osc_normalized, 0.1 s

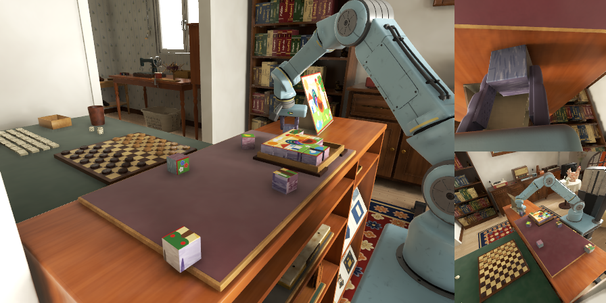R 592 -328 35, 9 -26 -96, 95 30 0, 39. Base. Camera 125 609 309, 58 -74 -34, -78 -62 0

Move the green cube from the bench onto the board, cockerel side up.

[0.000, 0.000, 0.000, 0.000, 0.000, 0.000, 0.20, 0.000, 0.000, 0.000]
